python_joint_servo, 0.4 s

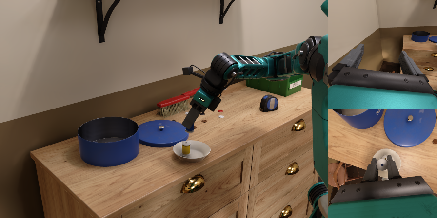R joints 7 70 -11 139 -133 91 65, 376 -331 126, 45 -15 -88, -31 -95 0, 26. L joints -20 14 72 137 -71 80 -56, 286 370 275, 88 -47 -7, -46 -84 -28, 94. Torso joints 189. Camera 387 637 557, 6 -93 -37, -100 -6 -1
right.servo_j([0.114, 1.213, -0.189, 2.422, -2.316, 1.589, 1.131])
right.gripper.move(0.026)
left.servo_j([-0.348, 0.242, 1.259, 2.392, -1.245, 1.398, -0.979])
left.gripper.move(0.094)
torso.move(0.189)

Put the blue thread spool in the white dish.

right.servo_j([-0.116, 1.241, -0.178, 2.454, -2.461, 1.464, 1.210])
right.gripper.move(0.000)
